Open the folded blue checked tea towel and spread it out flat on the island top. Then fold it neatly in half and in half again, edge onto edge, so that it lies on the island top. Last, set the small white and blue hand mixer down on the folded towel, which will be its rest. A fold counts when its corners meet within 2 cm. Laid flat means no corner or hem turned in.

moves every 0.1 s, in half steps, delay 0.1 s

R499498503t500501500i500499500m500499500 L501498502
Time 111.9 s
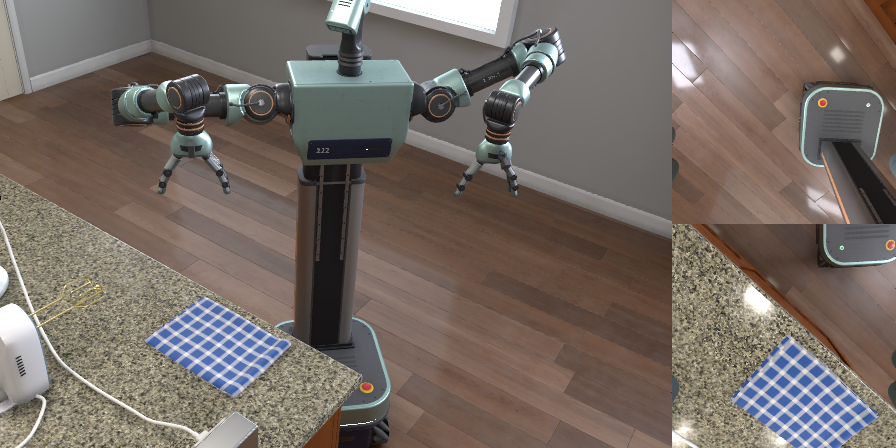C534 R432714593500600500599500516126t500425646i512574647m488574647e386690647 L613729629500600500401500484126t500575645i512426647m488426647e652657697

R500502500500492500500t500509500i500491500m500491500e499486507
R502506495497478499500t500512500i500488500m500488500e498472514
R504512489496460497500t500511500i500489500m500489500e499480507 L500500504
R505516482496444497500t500508499i500490499m500490499e499488507
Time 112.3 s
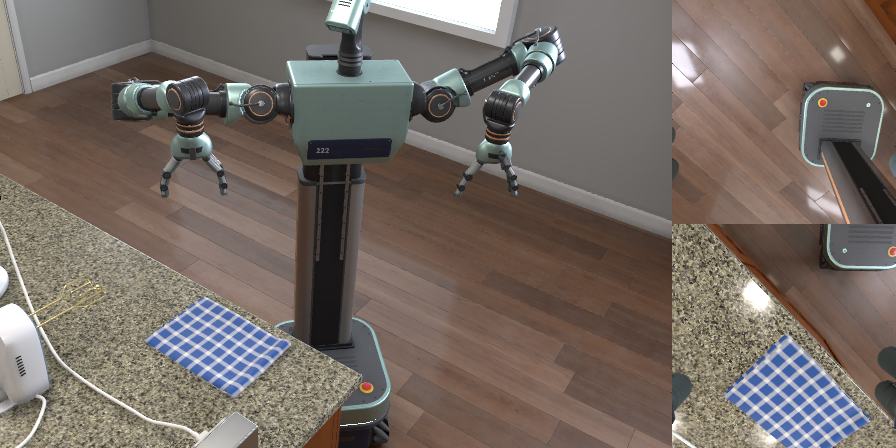C534 R433715592501600500596500527111t500435646i512563647m488563647e386687648 L613729629500600500401500484126t500575645i512426647m488426647e652656697

R505520478495432498500t500506500i500489500m500489500e500482504
R504524476493422499500t500506500i500489500m500489500e500482504
R504528476493418499500t500506500i500488500m500488500e501486502
R504528476493418499500t500507500i500489500m500489500e503482501
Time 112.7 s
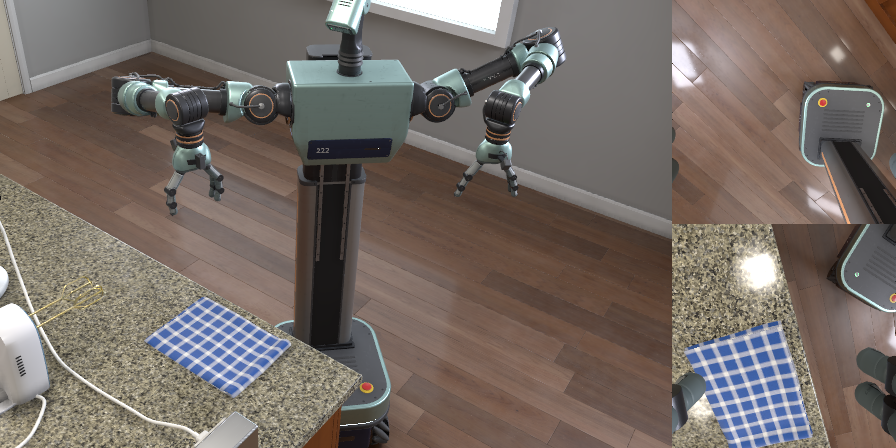C534 R434720586503600497570500572090t500443646i512551647m488551647e386684649 L613729629500600500401500484126t500575645i512426647m488426647e652657697

R506526475491416500500t500508500i500489500m500489500e504474503
R507528477490416503500t500509500i500488500m500488500
R506528479490416503500t500509500i500488500m500488500
R506530479493416503500t500509500i500488500m500488500
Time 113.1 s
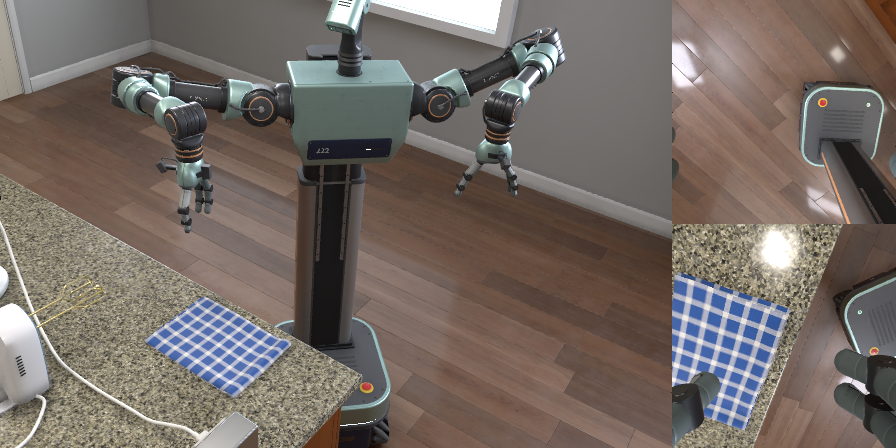C534 R435727581505600494515506599067t500453646i512537647m488537647e387679650 L613729629500600500401500484126t500575645i512426647m488426647e652657697

R505530482493418503500t500508500i500488500m500488500
R505528482491418504500t500511500i500494500m500494500
R506530484491418504500t500512500i500494500m500494500
R502530486492420506500t500512500
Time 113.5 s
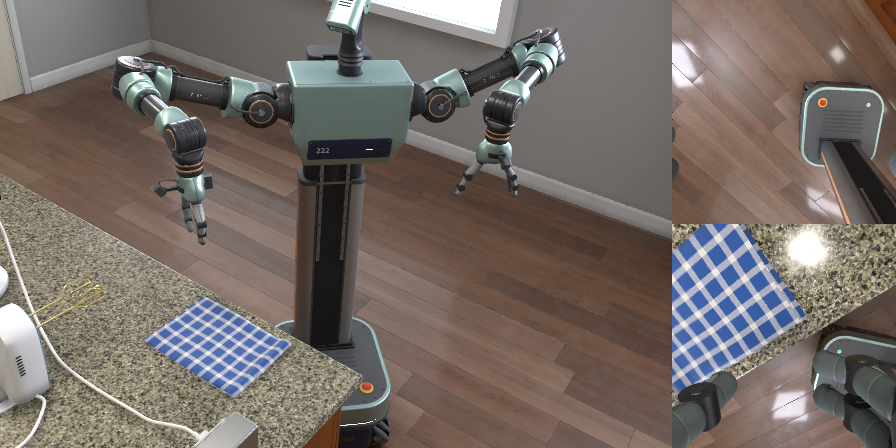C534 R436733576507599492455511589044t500464646i512525647m488525647e388673648 L613729629500600500401500484126t500575645i512426647m488426647e652657697

R503532488492418506500t500502499i500498499m500498499
R503532488492418506500t500507498i500493498m500493498
R504534489495420507500t500505500i500499500m500499500
R505534491495418507500t500507499i500496499m500496499
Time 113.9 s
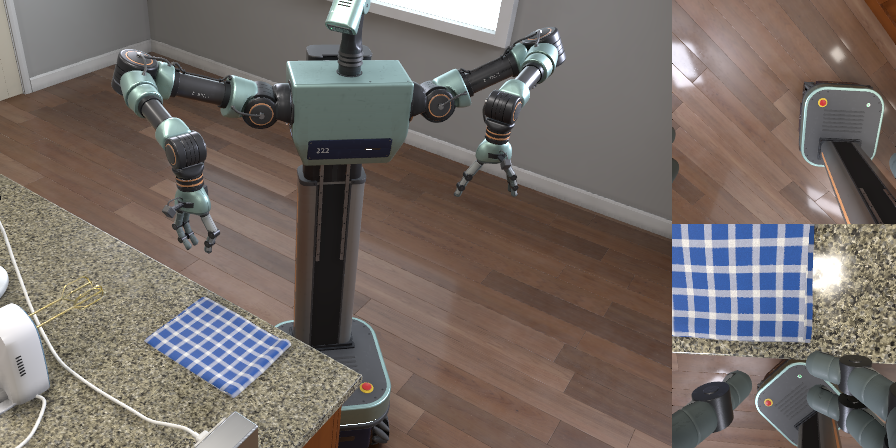C534 R436741573508599491412511546030t500473645i512520646m488520646e391668645 L613729629500600500401500484126t500575645i512426647m488426647e652657697

R505534491493418508500t500513496i500491497m500491497
R504532494493420508500t500502500i500499500m500499500
R502534495495420507500t500497502i500505502m500505502
R503534496495420507500i500507502m500507502
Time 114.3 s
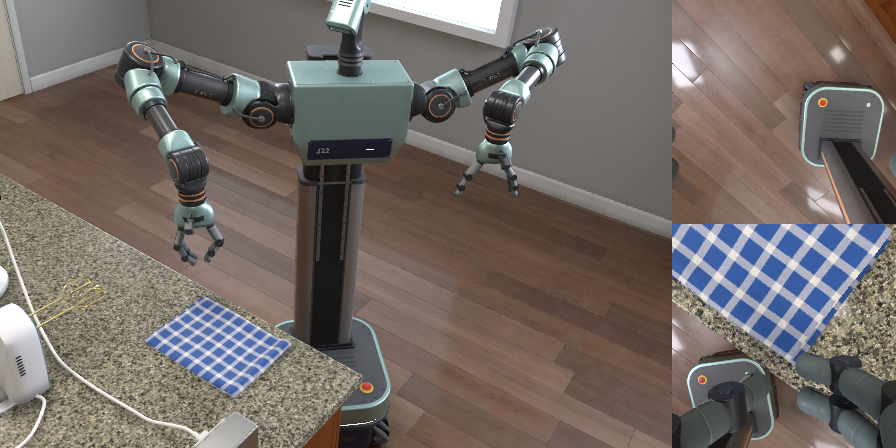C534 R437749571507599491401506488018t500481644i512516645m488516645e395662640 L613729629500600500401500484126t500575645i512426647m488426647e652657697

R504536498495420507500t500497501
R504536498496420506500
R504536500497420508500
R504536500497420508500
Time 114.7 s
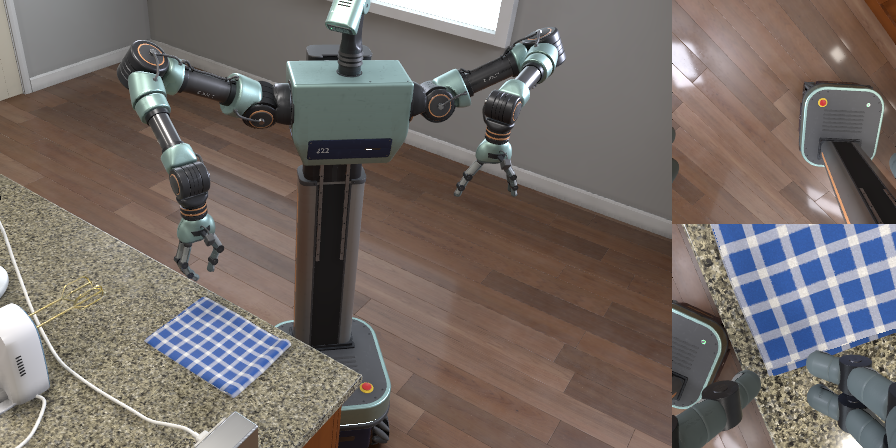C534 R438757570507599493425500434028t500477646i512522646m488522646e399659634 L613729629500600500401500484126t500575645i512426647m488426647e652657697

R505536502496420506500
R504536505498418505500
R503534507499424507500
R502532508499430507500
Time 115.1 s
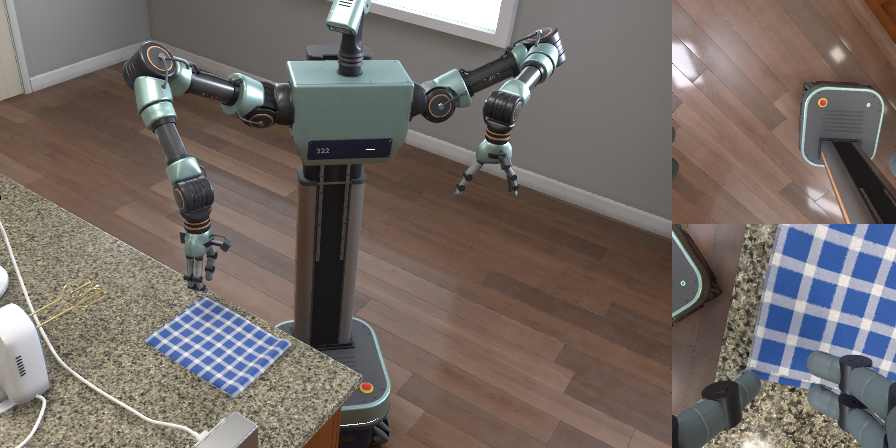C534 R439766570505600495476496403028t500477645i512522646m488522646e404656627 L613729629500600500401500484126t500575645i512426647m488426647e652657697

R503526507500442504500
R503518505501456502500
R500510504501474502500
R500504504500490500500
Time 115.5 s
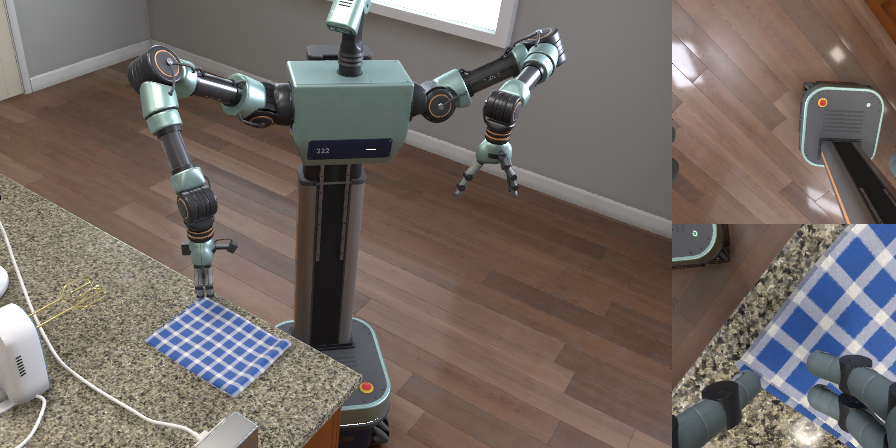C534 R440771571504600497514496401028t500477645i512522646m488522646e409656621 L613729629500600500401500484126t500575645i512426647m488426647e652657697

hold
hold
hold
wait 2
R497496504
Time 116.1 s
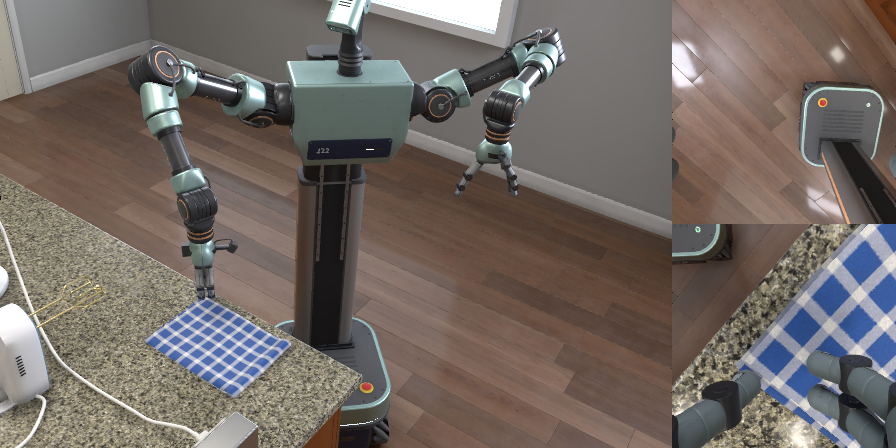C534 R440771571504600497516496401028t500477645i512522646m488522646e409656621 L613729629500600500401500484126t500575645i512426647m488426647e652657697

hold
hold
hold
R501498502
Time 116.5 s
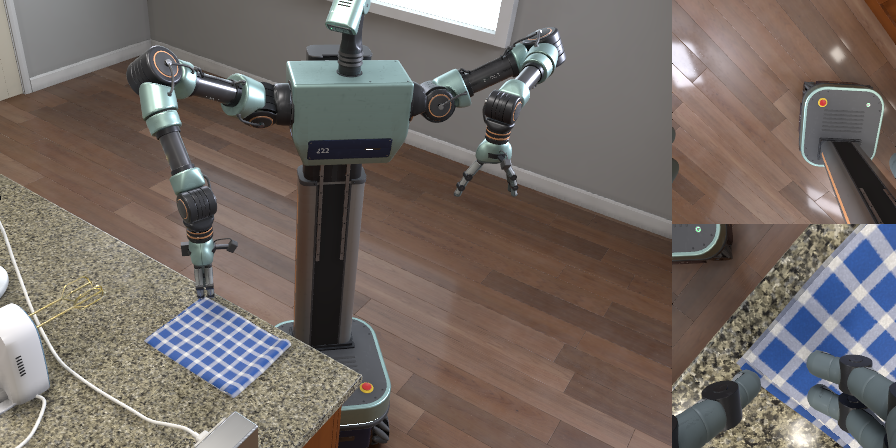C534 R439771571504600497516496401028t500477645i512522646m488522646e408656622 L613729629500600500401500484126t500575645i512426647m488426647e652657697

R501502502
R501520502499500503500
R500536500500500504500
R500538500500500504500
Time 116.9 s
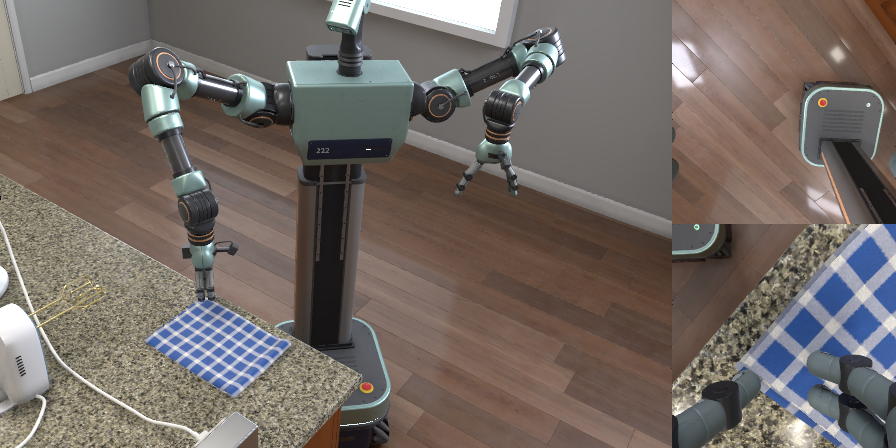C534 R439774571503600497516496401028t500477645i512522646m488522646e410656620 L613729629500600500401500484126t500575645i512426647m488426647e652657697

R500532500500500504500
R501516502
hold
hold
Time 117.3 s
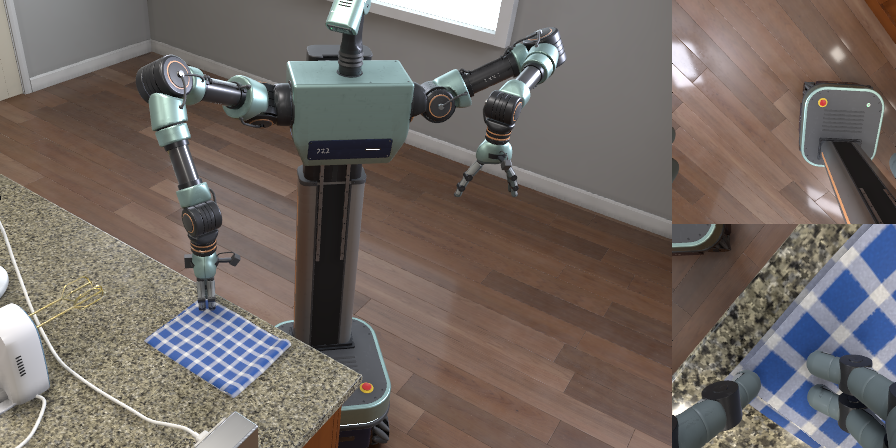C534 R440780571500600497516497401028t500477645i512522646m488522646e416657613 L613729629500600500401500484126t500575645i512426647m488426647e652657697

hold
R499500503
R498504501
R498508501
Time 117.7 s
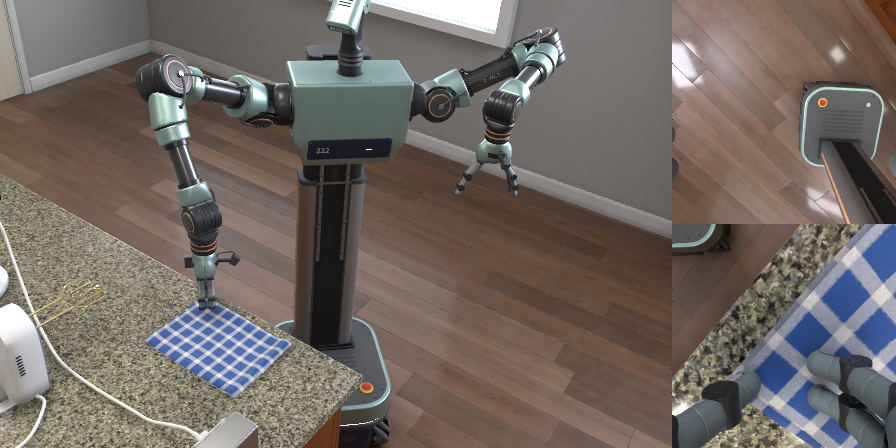C534 R439780571501600497516497401028t500477645i512522646m488522646e415657613 L613729629500600500401500484126t500575645i512426647m488426647e652657697

R499510503
R499508503
R499508503
R499510503
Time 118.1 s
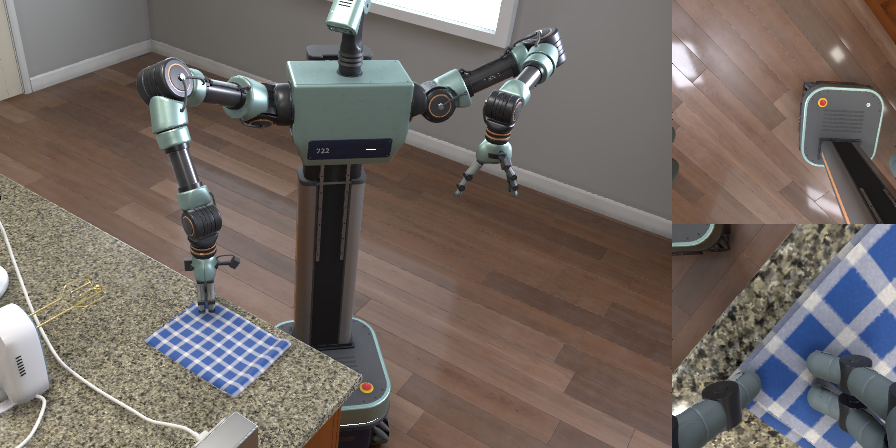C534 R439782571500600497516497401028t500477645i512522646m488522646e416658612 L613729629500600500401500484126t500575645i512426647m488426647e652657697

R499498503
hold
hold
hold
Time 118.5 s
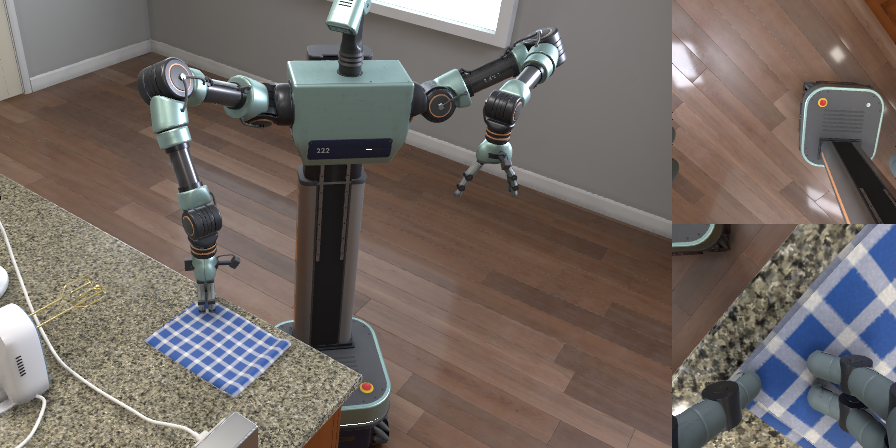C534 R439782571500600497516497401028t500477645i512522646m488522646e416658612 L613729629500600500401500484126t500575645i512426647m488426647e652657697

hold
hold
hold
R498502501t500499501
hold
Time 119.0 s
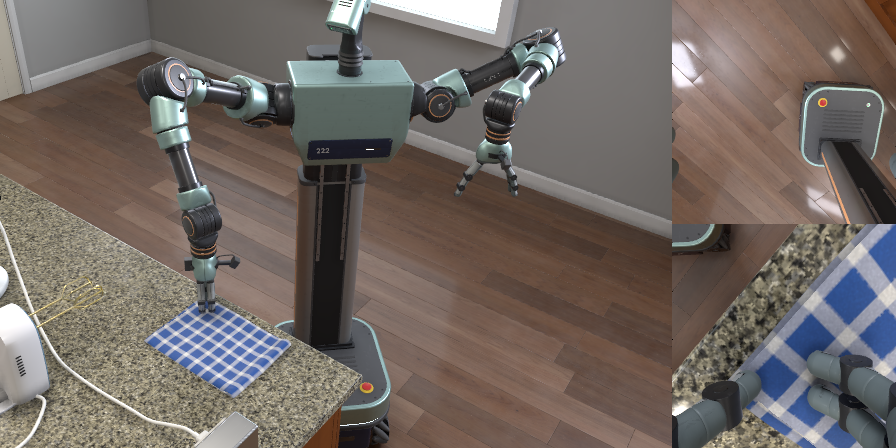C534 R439782571501600497516497401028t500477645i512522646m488522646e416658612 L613729629500600500401500484126t500575645i512426647m488426647e652657697

hold
hold
R498504501
hold
hold
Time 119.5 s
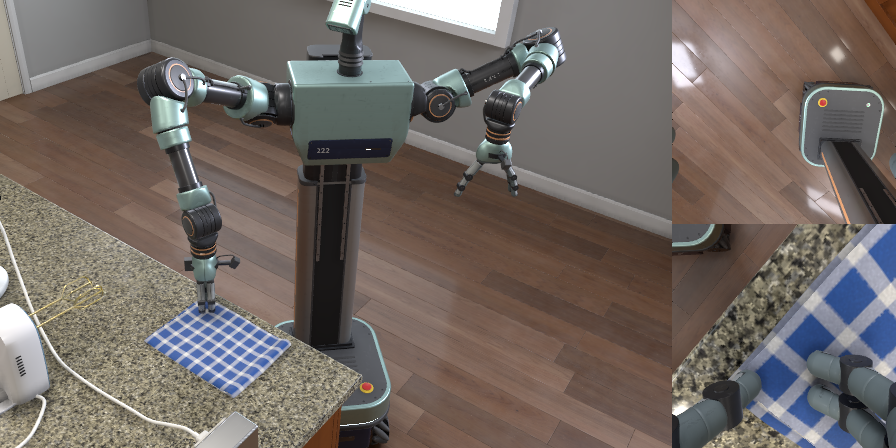C534 R439782571500600497516497401028t500477646i512522646m488522646e417658612 L613729629500600500401500484126t500575645i512426647m488426647e652657697

hold
Rt500504500i500496500m500496500
Rt500505500
Rt500505500i500496500m500496500
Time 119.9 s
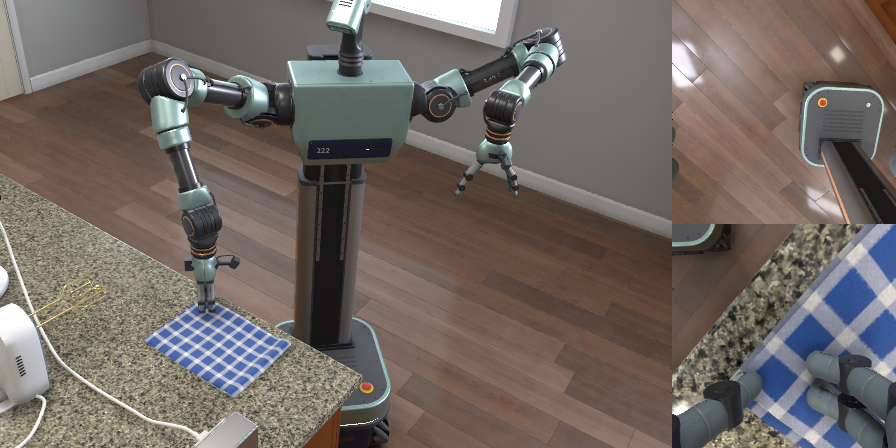C534 R439782571500600497516497401025t500479646i512521646m488521646e417658612 L613729629500600500401500484126t500575645i512426647m488426647e652657697

R499502503t500505500i500496500m500495500
Rt500505500i500496500
R499504503t500505500i500495500m500495500
Rt500505500i500495500m500495500
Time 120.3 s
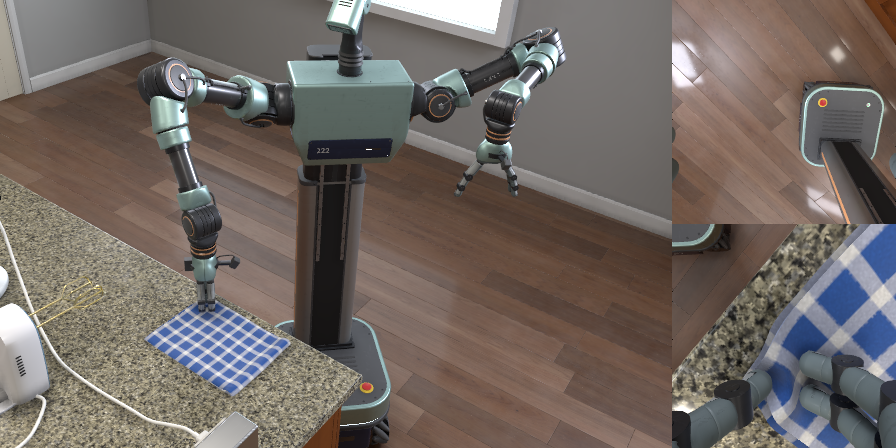C534 R439782571500600497516497401015t500485645i512517646m488517647e416658612 L613729629500600500401500484126t500575645i512426647m488426647e652657697

Rt500505500i500495500m500495500
Rt500505500i500495500m500495500
Rt500505500i500495500m500494500
Rt500505500i500495500m500494500
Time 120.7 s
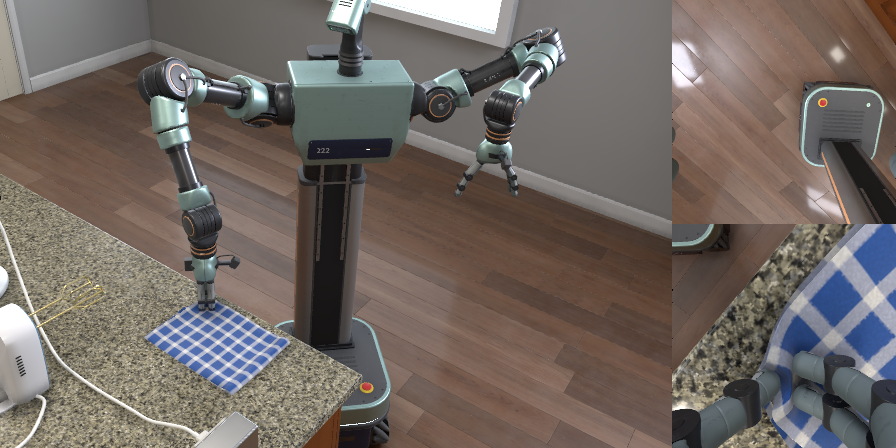C534 R439782571500600497516497401006t500489646i512513647m488512647e416658612 L613729629500600500401500484126t500575645i512426647m488426647e652657697

Rt500505500i500494500m500494500
R499504503t500505500i500494500m500493500
Rt500501499i500494499m500493499
R497504504t500501499i500493499m500497498
Rt500505498i500496498m500495497
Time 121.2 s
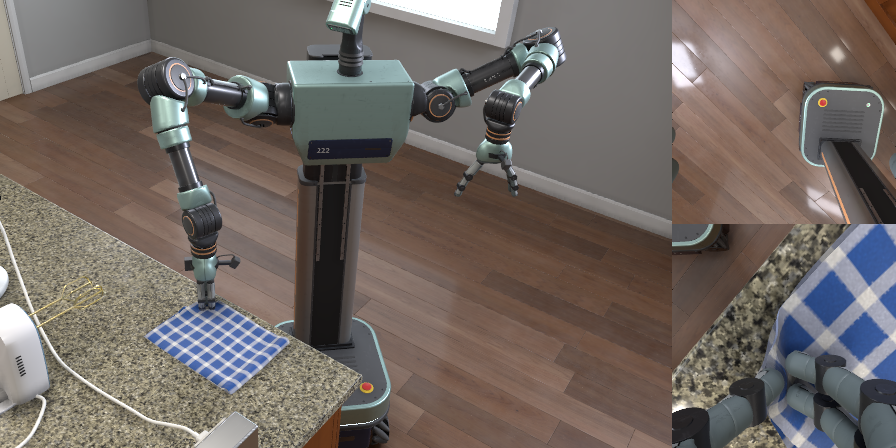C534 R439782570500600497516497401001t500490646i512508648m488508648e416658612 L613729629500600500401500484126t500575645i512426647m488426647e652657697

Rt500509497i500495498m500493497
Ri500494497m500492497
hold
Rt500508497
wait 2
R499492503t500510496i500492497m500490497
R499484503
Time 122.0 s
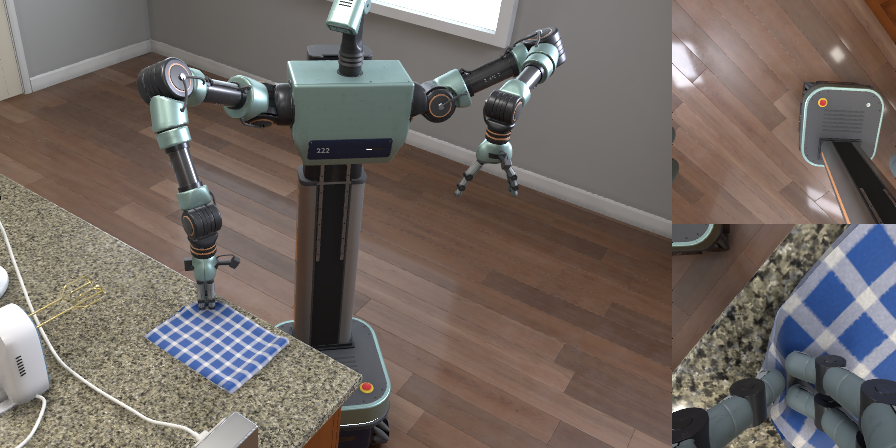C534 R439782571500600497516497401000t500492646i512509647m488508648e416658612 L613729629500600500401500484126t500575645i512426647m488426647e652657697

R499476503m500490496
R499472503
R499474503
R500478504
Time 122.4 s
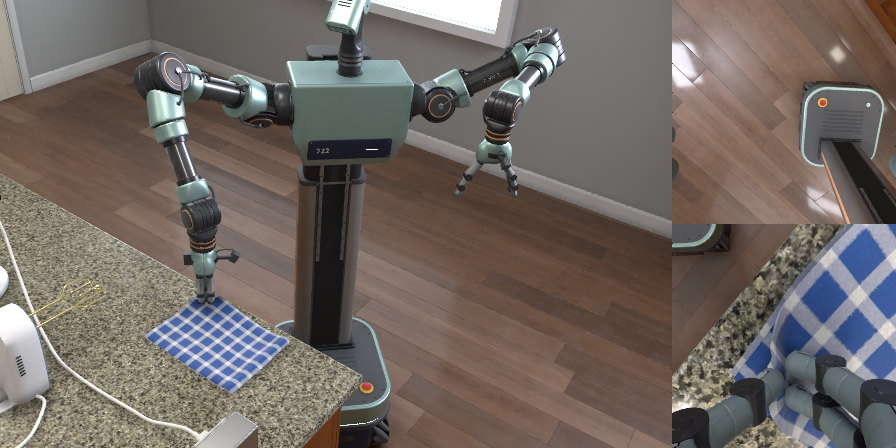C534 R439777571501600497516497401000t500492646i512509648m488507648e414656615 L613729629500600500401500484126t500575645i512426647m488426647e652657697

hold
R499496503
hold
hold
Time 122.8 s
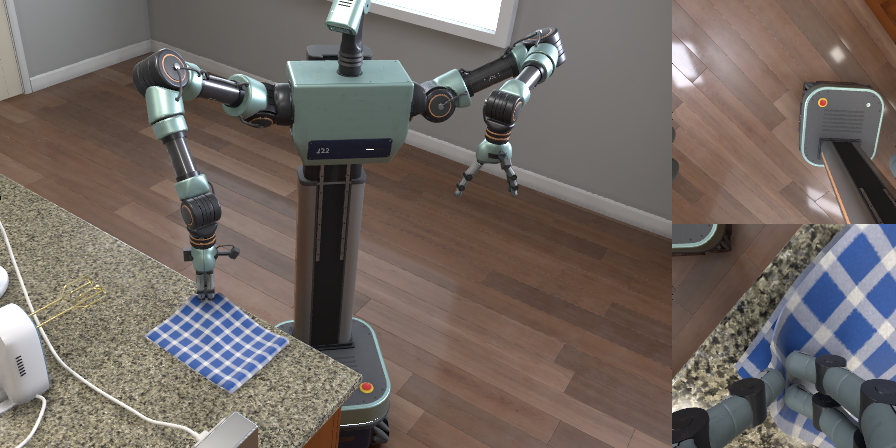C534 R439775571501600497516497401000t500492646i512509648m488507648e413656617 L613729629500600500401500484126t500575645i512426647m488426647e652657697

hold
R500478500t500512495i500490496m500490496
R498458496t500513494m500489495
R499440494503500501500
R499432494
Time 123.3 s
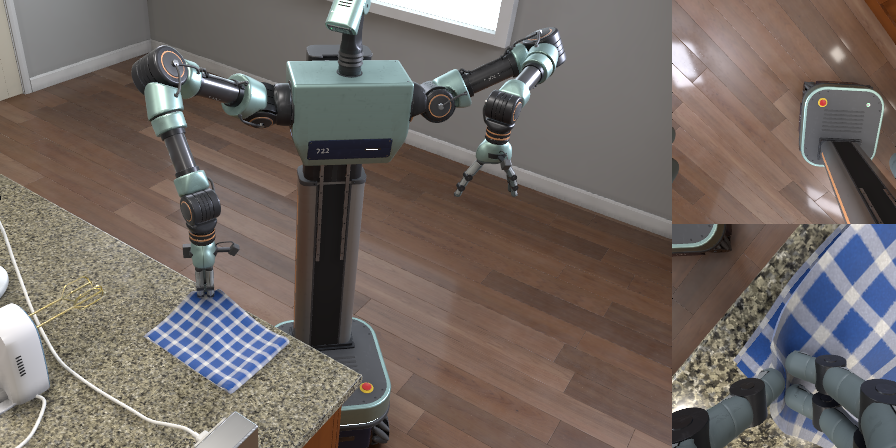C534 R439771570500600497516497401000t500492646i512509648m488507648e412654619 L613729629500600500401500484126t500575645i512426647m488426647e652657697

R498424492
R498422492503500501500
R498424492
R498432492
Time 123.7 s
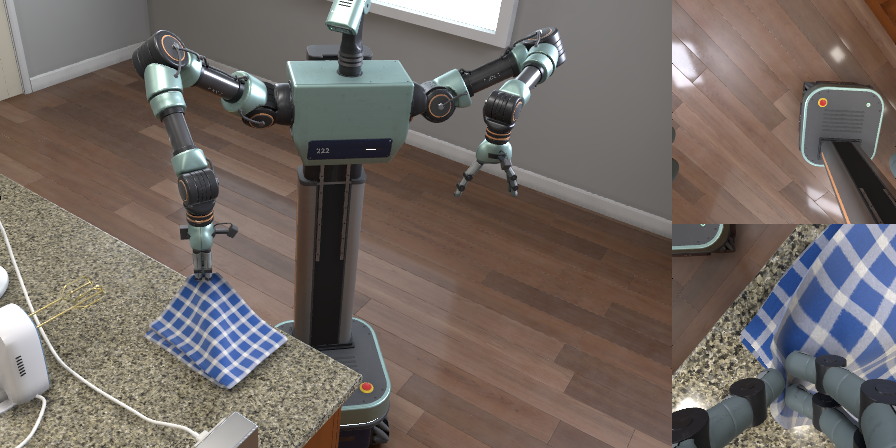C534 R439755568500600499516499401000t500492646i512509648m488507648e412647625 L613729629500600500401500484126t500575645i512426647m488426647e652657697

R498460496502500499500
R498486501
hold
hold
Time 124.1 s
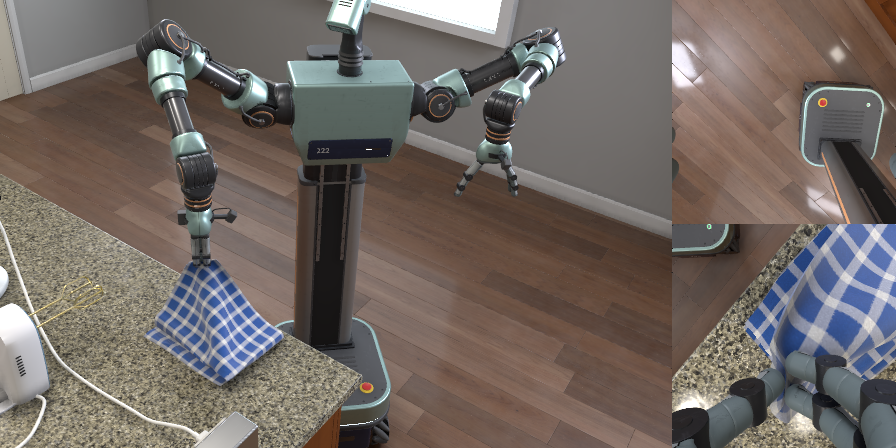C534 R439746567500600500516500401000t500492646i512509648m488507648e413644628 L613729629500600500401500484126t500575645i512426647m488426647e652657697

hold
hold
hold
hold
R496492500497500499500
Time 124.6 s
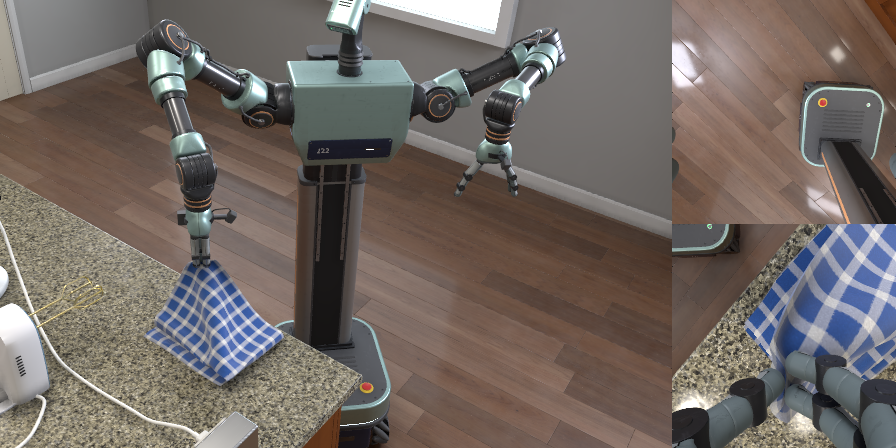C534 R439746567500600500516500401000t500492646i512509648m488507648e413644628 L613729629500600500401500484126t500575645i512426647m488426647e652657697

R490486494494502496500
R486478489492504493500
R483472488488504490500
R480470487486502489500
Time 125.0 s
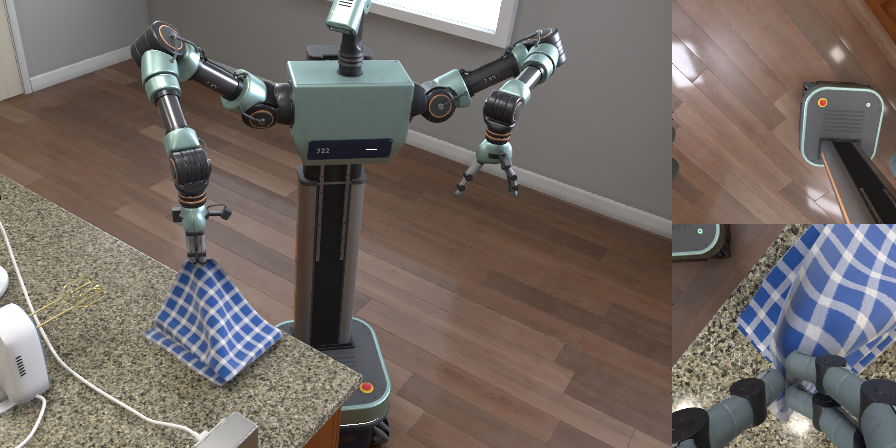C534 R437743565504600496514495401000t500492646i512509648m488507648e409646631 L613729629500600500401500484126t500575645i512426647m488426647e652657697

R479468484485502487500
R481470483485504487500
R483472484487504486500
R486472485487504486500
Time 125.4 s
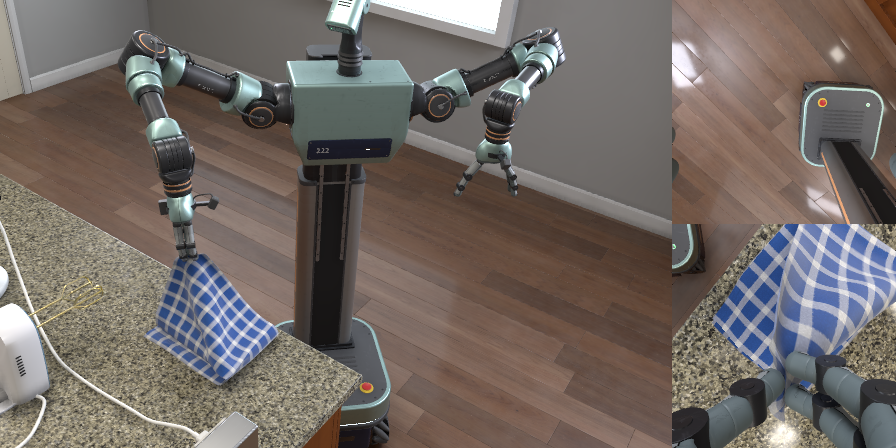C534 R433737560513598484511483402000t500492646i512509648m488507648e399655640 L613729629500600500401500484126t500575645i512426647m488426647e652658697

R486474485486502489500
R489476486486502489500
R493478486487502486500
R497480484487502486500
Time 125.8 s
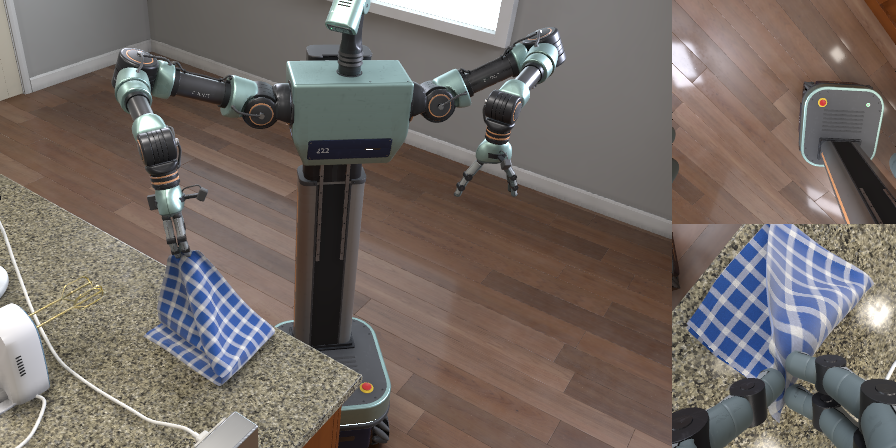C534 R430731556522594474507472404000t500492646i512509648m488507648e391667645 L613729629500600500401500484126t500575645i512426647m488426647e652657697

R498480483487502486500
R500480482487502486500
R503482483487500486500
R507482483488500488500
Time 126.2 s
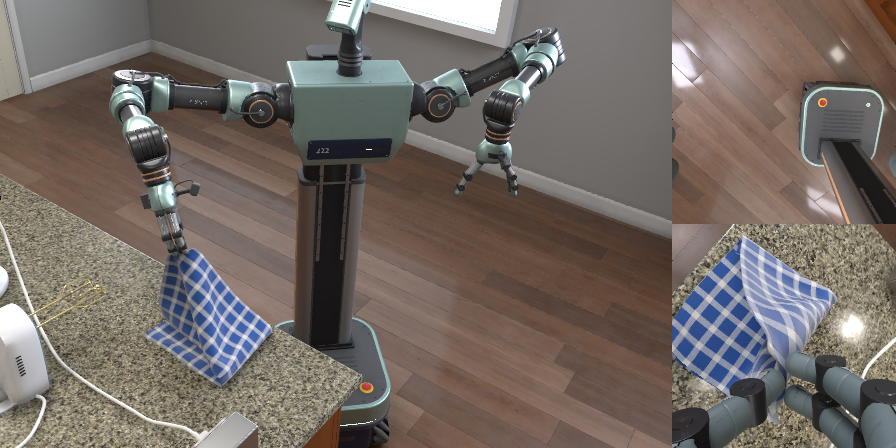C534 R430727552531588465502462407000t500492646i512509648m488507648e387681647 L613729629500600500401500484126t500575645i512426647m488426647e652657697

R511482481488500488500e500558491
R515480480487498486500e507588477
R521480479489498486500
R523480478489498487500
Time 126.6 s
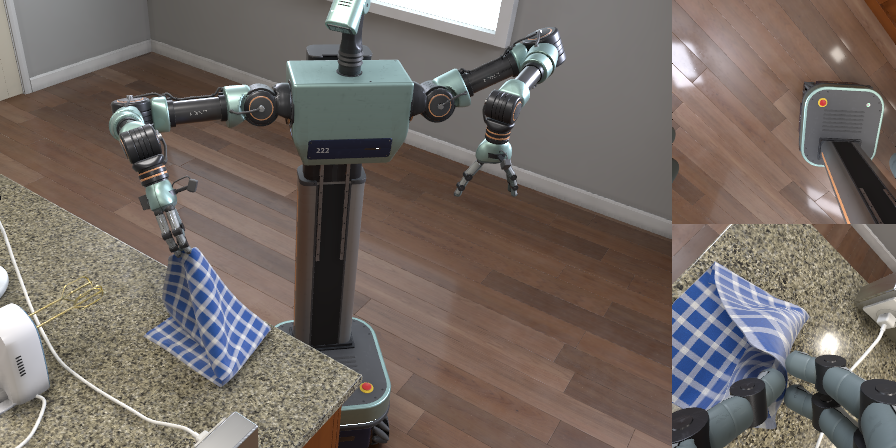C534 R433723547540581458499454411000t500492646i512509648m488507647e386697645 L613729629500600500401500484126t500575645i512426647m488426647e652657697

R524478477488498488500
R529476477488496488500
R533474477489496487500
R538474477489496487500
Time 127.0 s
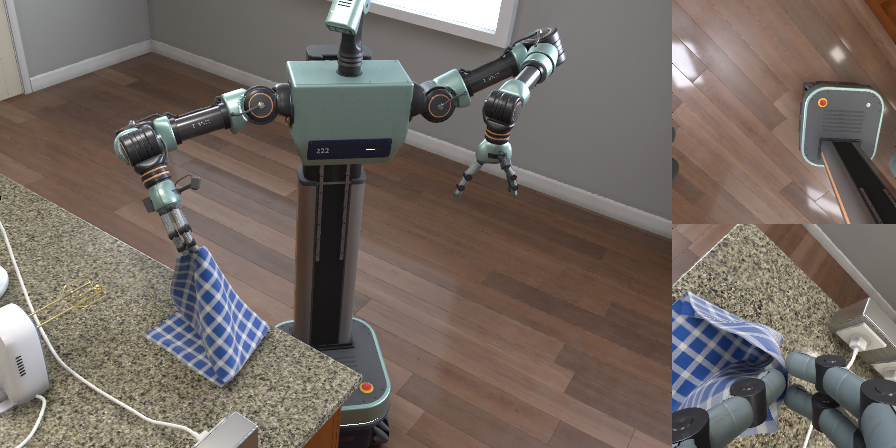C534 R439719541548574452497447415000t500492646i512509648m488507647e390710638 L613729629500600500401500484126t500575645i512426647m488426647e652657697

R542472477489496487500
R545468478489494487500
R548464479490494489500
R552460479490492489500
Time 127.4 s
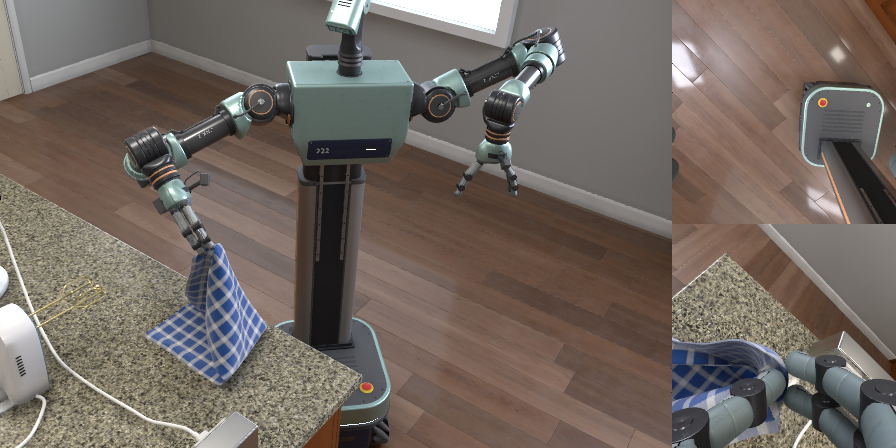C534 R448712536557565449495442419000t500492646i512509648m488507647e398720629 L613729629500600500401500484126t500575645i512426647m488426647e652657697

R555458480490492489500
R558456483488492490500
R560454486489492492500
R563450487489490492500
